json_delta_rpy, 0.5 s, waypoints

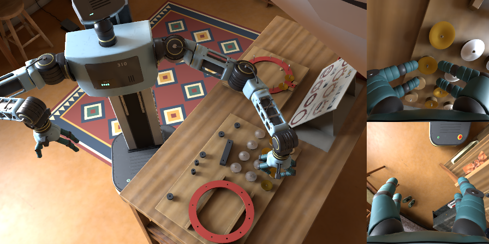R 356 -240 216, 0 0 -100, 0 100 0, 112, tips 19 -66 131, 19 66 131, -19 66 131, -19 -66 131. L 505 541 33, 0 -1 -100, -38 -92 1, 30, tips 19 23 109, 19 -23 109, -19 -23 109, -19 23 109. Base. Camera 1079 186 1248, -58 3 -81, 15 99 -7

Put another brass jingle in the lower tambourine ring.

{"right": {"position": {"x": 0.2, "y": -0.1, "z": -0.1}, "thumb": {"thumb_x": 0.0, "thumb_y": 0.1, "thumb_z": 0.0}, "ring": {"ring_x": 0.0, "ring_y": 0.1, "ring_z": 0.0}}, "left": {"position": {"x": 0.9, "y": 1.0, "z": -20.3}, "rotation": {"roll": 0.4, "pitch": -0.2, "yaw": 0.0}, "grip": 0.28, "thumb": {"thumb_x": 0.0, "thumb_y": 0.1, "thumb_z": -0.3}, "index": {"index_x": 0.0, "index_y": 0.7, "index_z": 0.2}, "middle": {"middle_x": 0.0, "middle_y": -0.1, "middle_z": 0.0}, "ring": {"ring_x": 0.0, "ring_y": 0.6, "ring_z": -0.3}}}
